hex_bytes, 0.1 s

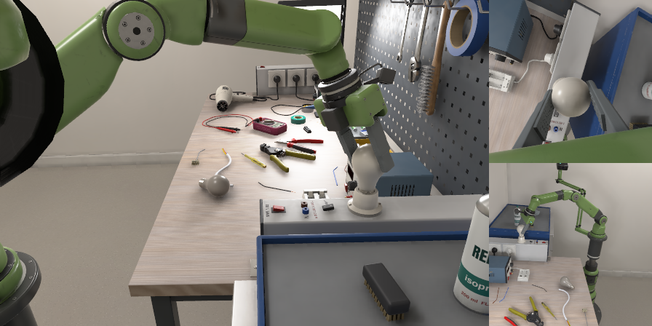R 206 285 568, 41 91 -8, 48 -29 -83, 55. Camera 1305, -2 43 90, 100 4 0

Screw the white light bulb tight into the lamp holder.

7FB8047FE7D57DD870818
